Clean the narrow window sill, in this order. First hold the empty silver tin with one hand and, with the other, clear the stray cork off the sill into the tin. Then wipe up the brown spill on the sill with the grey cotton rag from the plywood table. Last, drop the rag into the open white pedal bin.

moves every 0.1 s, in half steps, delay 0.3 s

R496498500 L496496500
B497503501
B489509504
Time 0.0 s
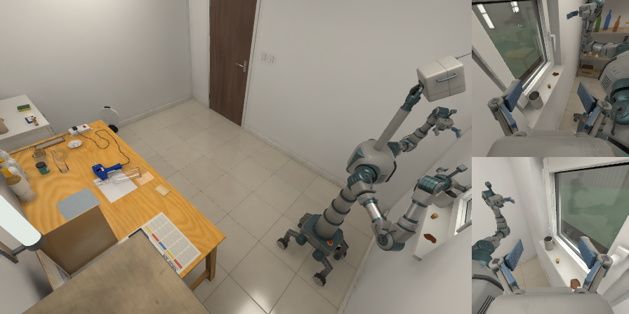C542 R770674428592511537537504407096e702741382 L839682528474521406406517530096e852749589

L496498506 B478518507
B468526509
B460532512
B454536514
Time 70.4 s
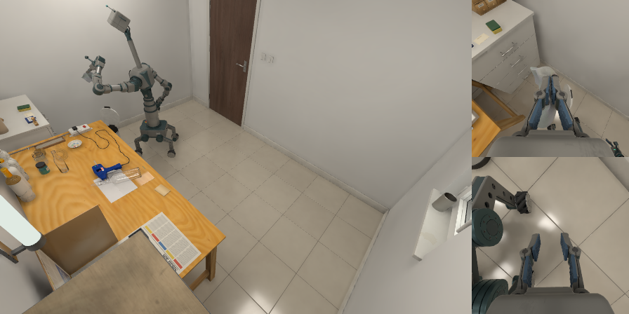C542 R237962946458590497492500600038e302847935 L138762813421561508510500600003e194771743

hold
hold
hold
hold
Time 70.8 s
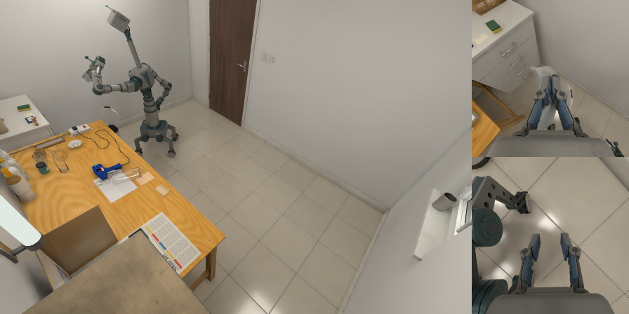C542 R237962947458590497492500600038e302847935 L138762813421561508510500600003e194770743

hold
hold
hold
hold
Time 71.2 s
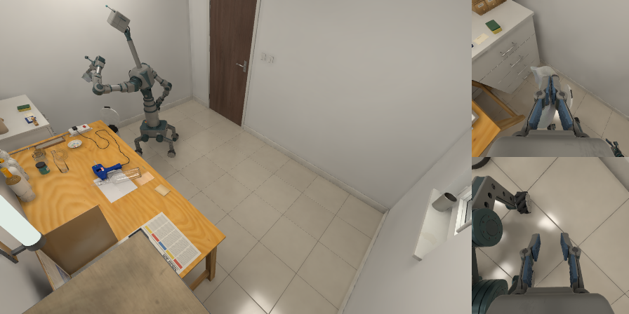C542 R237962947458590497492500600038e302847935 L138762813421561508510500600003e194770743

hold
hold
hold
hold
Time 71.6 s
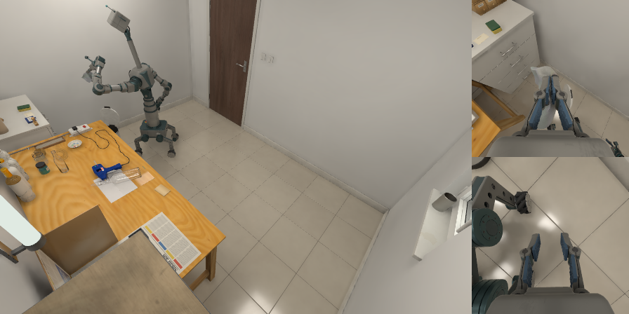C542 R237962947458590497492500600038e302847935 L138762813421561508510500600003e194771743

hold
hold
hold
hold
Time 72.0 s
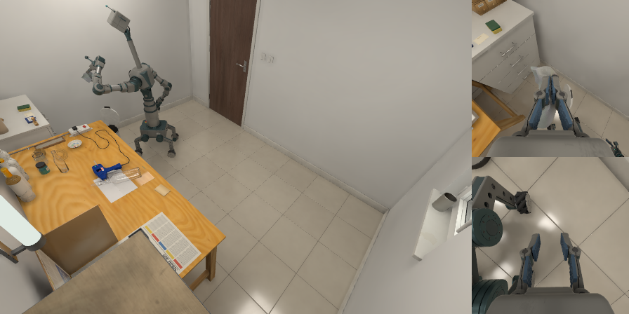C542 R237962947458590497492500600038e302847935 L138762813421561508510500600003e194771743

hold
hold
hold
hold
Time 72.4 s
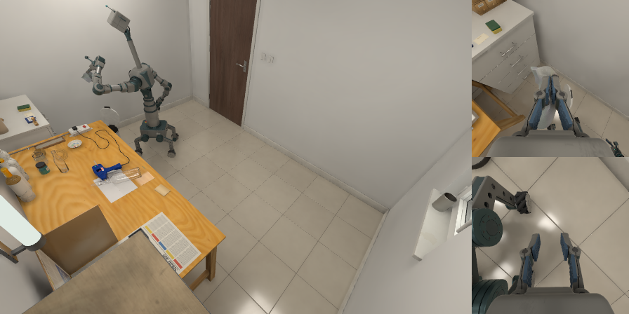C542 R237962947458590497492500600038e302847935 L138762813421561508510500600003e194771743

hold
hold
hold
hold
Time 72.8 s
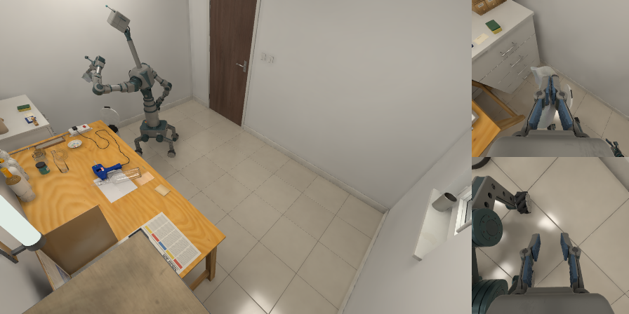C542 R237962947458590497492500600038e302847935 L138762813421561508510500600003e194771743

hold
L500510502
L498528504500500498500
L495556508500502496500
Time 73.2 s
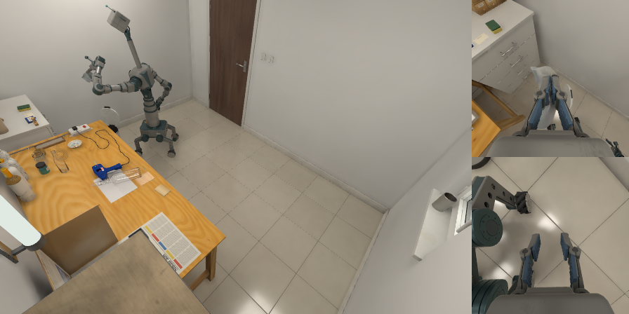C542 R237962947458590497492500600038e302847935 L138762813421561508510500600003e194771743

L491580511498502494500
L489594511499502492500
L489598511499502492500
L489598511500502494500
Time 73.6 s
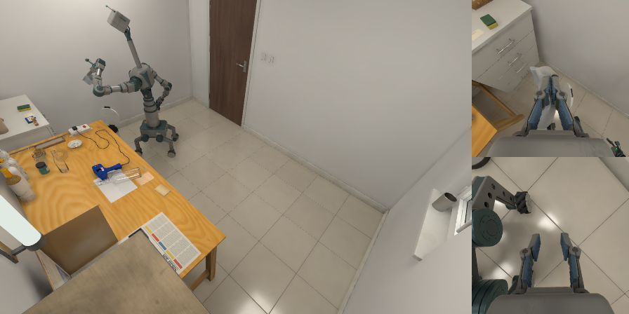C542 R237962947458591497492500600038e302847935 L137771814423563508510500599003e194774742

L489598513500502494500e502546498
L489598513499502492500e500542500
L489600513499502492500e500546502
L489600513501502492500e500548506
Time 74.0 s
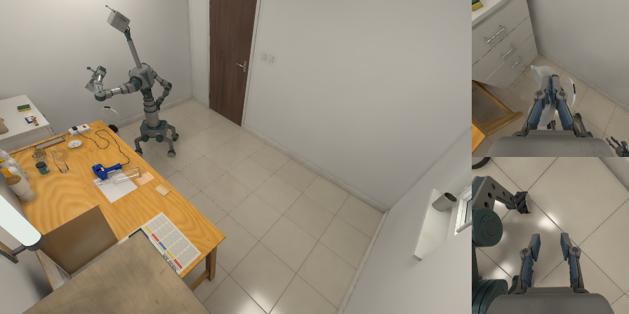C542 R237962947458591497492500600038e302847935 L133793817426567509512500599003e194785741

L489598511501502492500e502548506
L489598511499502492500e499548508
L489598513498502494500e499546510
L489600513498500494500e499546512
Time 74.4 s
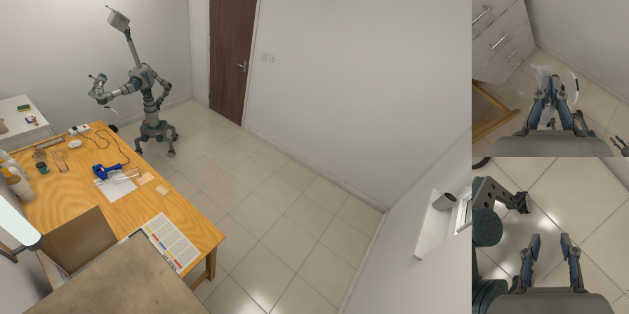C542 R237962947458591497492500600038e302847935 L130816819431572509513500599003e194795742

L487598511500500494500e499546514
L487598511500502494500e499546516
L487598511499502492500e499544518
L487598513499502492500e497542522
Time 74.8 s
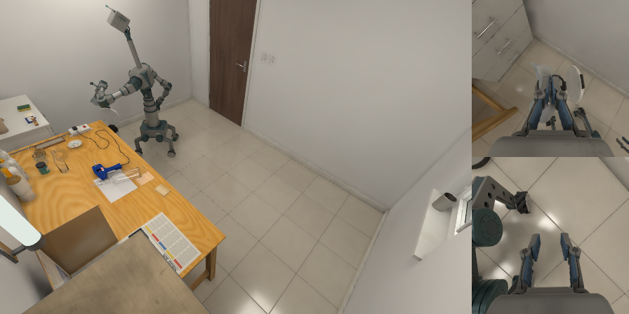C542 R237962947458590497492500600038e302847935 L127839822435576508513501599003e193805744

L487598513500502494500e498542524
L487598511500502494500e498544524
L487598511498502494500e496542528
L487600511498500494500e496540532
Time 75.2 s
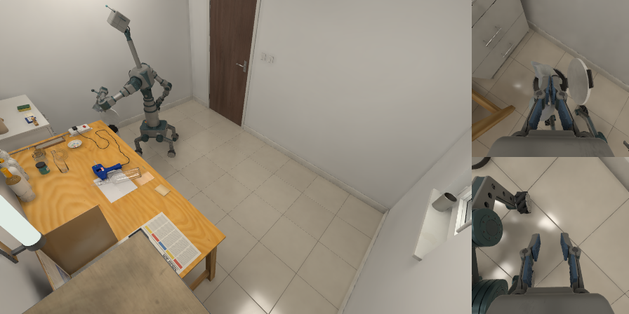C542 R237962947458591497492500600038e302847935 L124861824440579509515500599003e193815748

L485596511500500494500
L485598511500502494500
L485598511498502494500
L487600511498500494500
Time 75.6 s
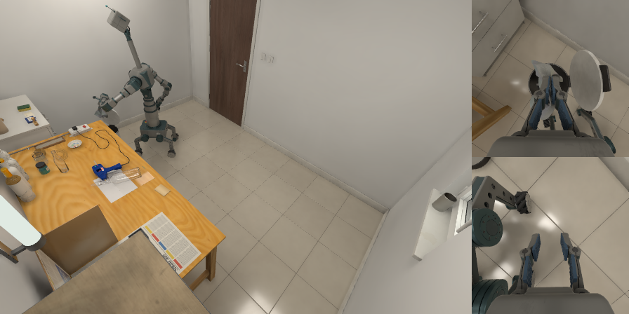C542 R237962947458591497492500600038e302847935 L121884827444583508516500599003e192824754

L489596509500500494500e493536546
L492594505e495532544
L492592503500500498500
L494590504
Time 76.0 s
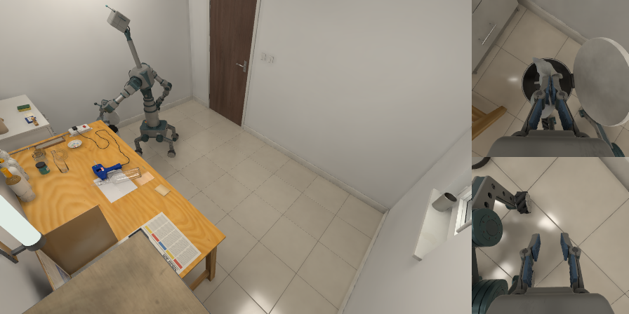C542 R237962947458591497492500600038e302847935 L118907829449586508517500599003e191833763

L498590502
L500590500
L498590498500500502500
L498586500
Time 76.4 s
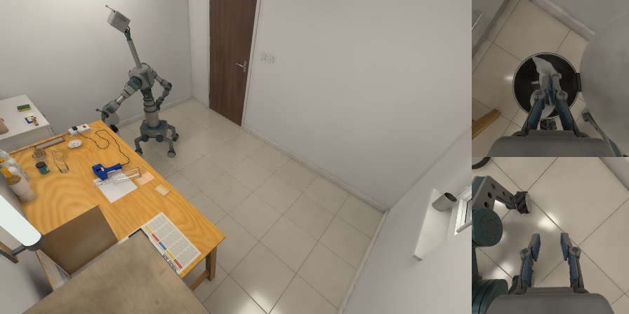C542 R237962947458591497492500600038e302847935 L116928830451587509517500599003e191841774

L498580500
L498560498
L498536498
L498514498
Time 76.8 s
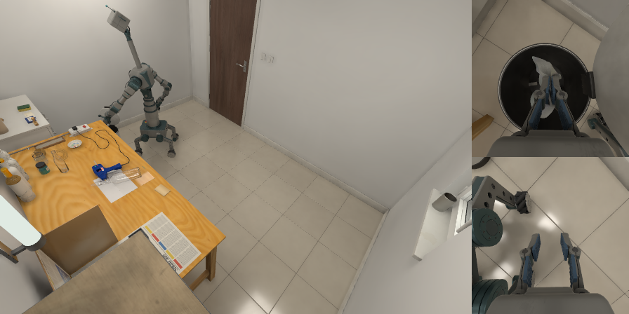C542 R237962947458591497492500600038e302847935 L116949830451587509518500598003e193849788

L498500500
hold
hold
hold
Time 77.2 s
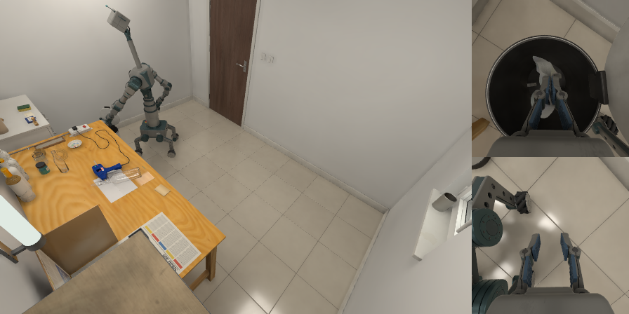C542 R237962947458590496492500600038e302847935 L116956830451587509518500598003e194852801

hold
L500494498
hold
hold
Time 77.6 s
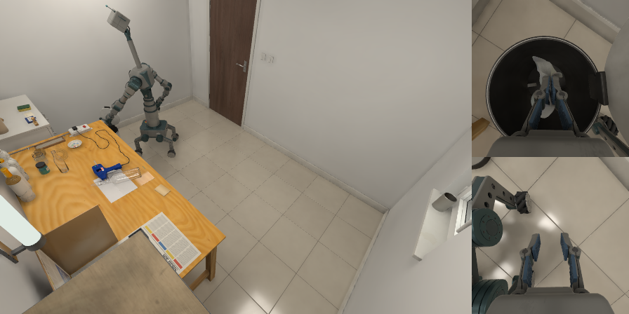C542 R237962947458590496492500600038e302847935 L116956830451587509518500598003e194852802

L502496498
hold
hold
hold
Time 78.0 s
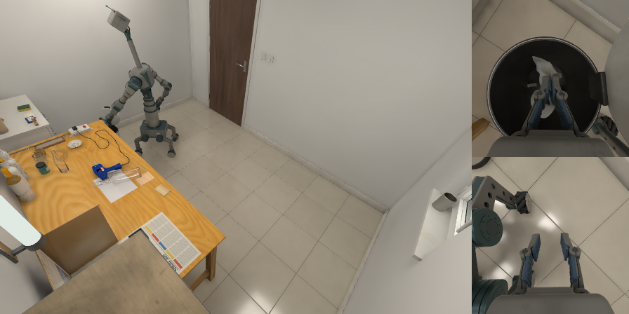C542 R237962947458590496492500600038e302847935 L116956830451587509517500598003e194852801

hold
hold
hold
hold
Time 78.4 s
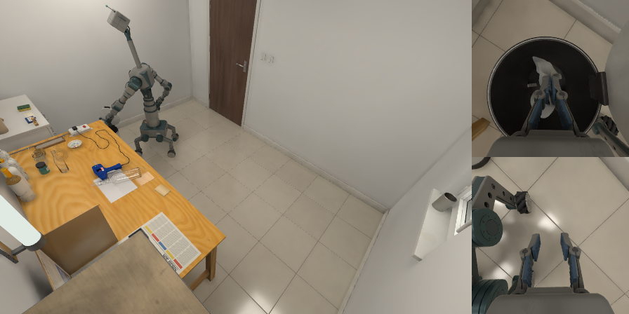C542 R237962947458590496492500600038e302847935 L116956830451587509517500598003e194852801

hold
L502496500500500502540
L502496500500500502540
L502496498500500500540
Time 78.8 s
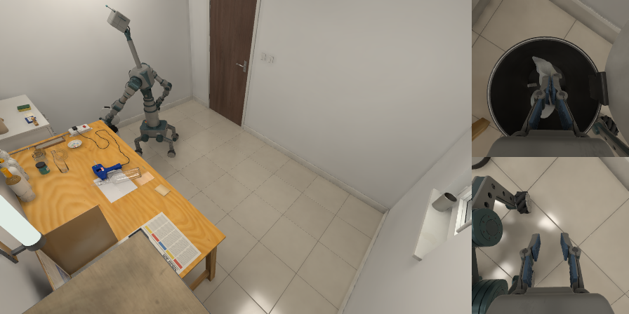C542 R237962947458590496492500600038e302847935 L116956830451587509517500598003e194852801

L502496498500500500540
L500496500500500500535
hold
L502496500
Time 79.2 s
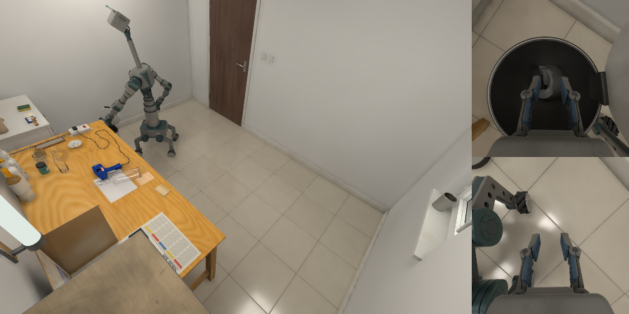C542 R237962947458590496492500600038e302847935 L116956830451587509518500598046e194852801

hold
hold
L504484498
L508466499
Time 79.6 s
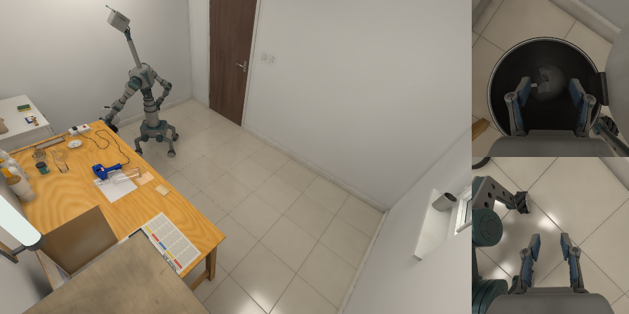C542 R237962947458590496492500600038e302847935 L116956830451587509518500598071e194852801

L514440497e496480414
L520414495
L522400493
L520394495502500498500
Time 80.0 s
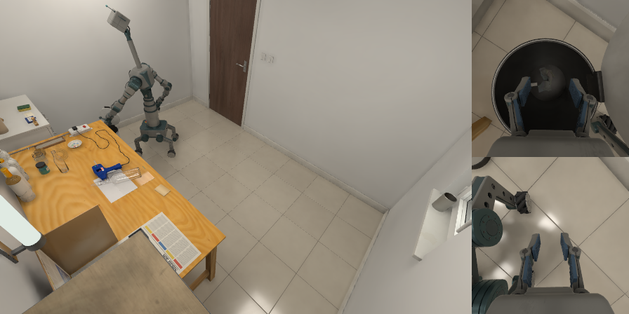C542 R237962947458590496492500600038e302847935 L117951830450586508517501598071e194852795

L520398497
L518404497e494458443
L516426497e492466461
L510452499
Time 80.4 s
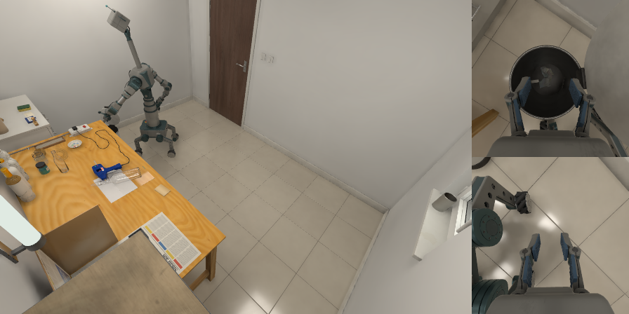C542 R237962947457590496492500600038e302847935 L121930829450586509517500599071e195845774

L506476500
L502490500
hold
hold
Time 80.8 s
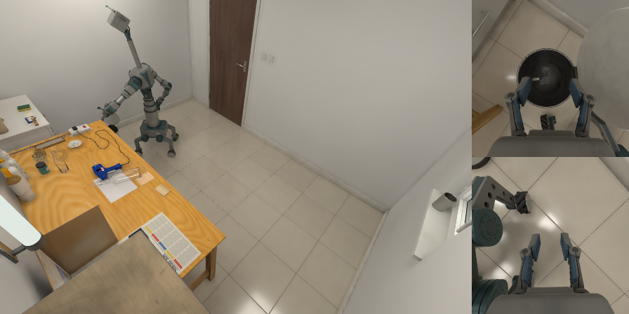C542 R237962947458590496492500600038e302847935 L123916829450586509517500599071e194838765

hold
hold
hold
L502498500
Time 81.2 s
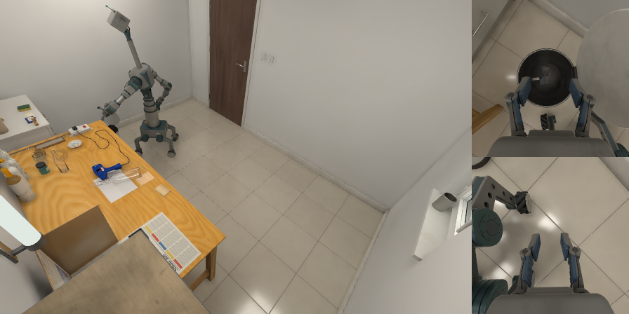C542 R237962947458590496492500600038e302847935 L123916828450586509517500599071e194838765

hold
hold
hold
hold
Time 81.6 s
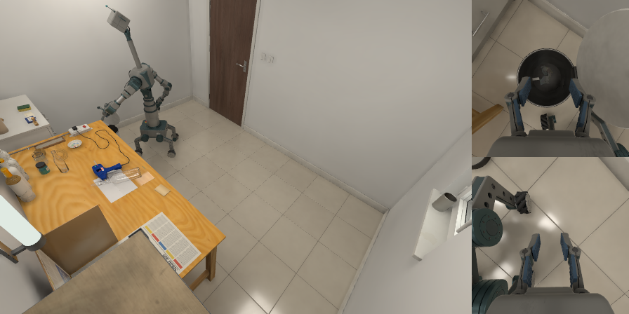C542 R237962947458590496492500600038e302847935 L123916829451586509517500599071e194838765

hold
hold
hold
hold
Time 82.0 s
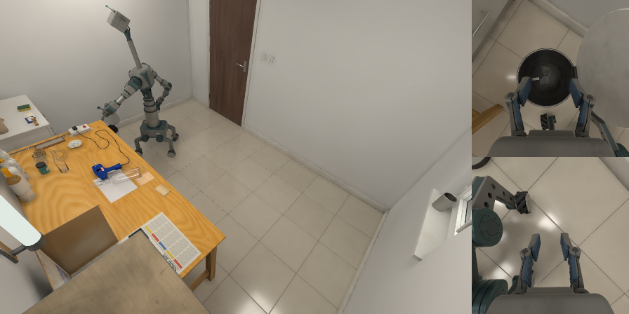C542 R237962947458590496492500600038e302847935 L123916829451586509517500599071e194838765

hold
hold
hold
hold
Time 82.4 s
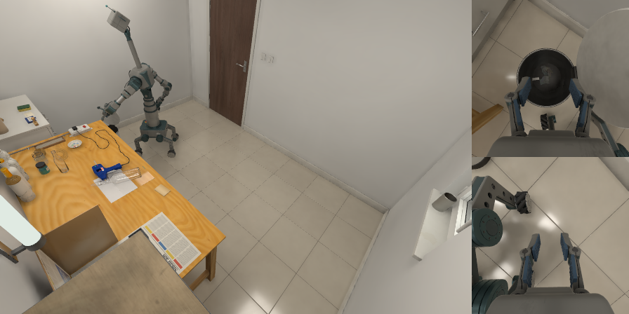C542 R237962947458590496492500600038e302847935 L123916829451586509517500599071e194838765

hold
hold
hold
hold
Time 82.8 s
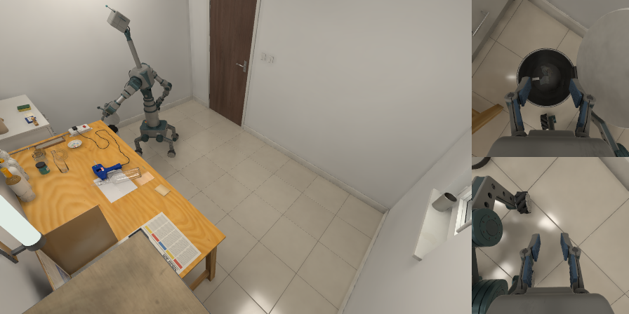C542 R237962947458590496492500600038e302847935 L123916829451586509517500599071e194838765

hold
hold
hold
hold
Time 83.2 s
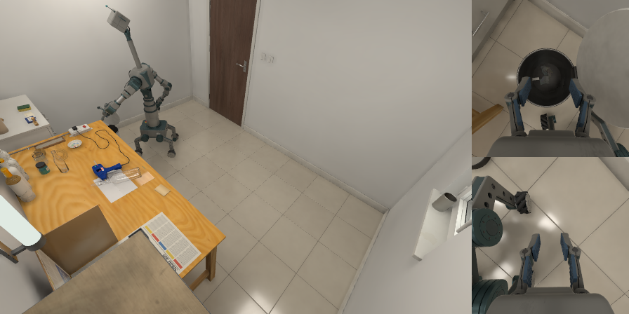C542 R237962947458590496492500600038e302847935 L123916829451586509517500599071e194838765

done
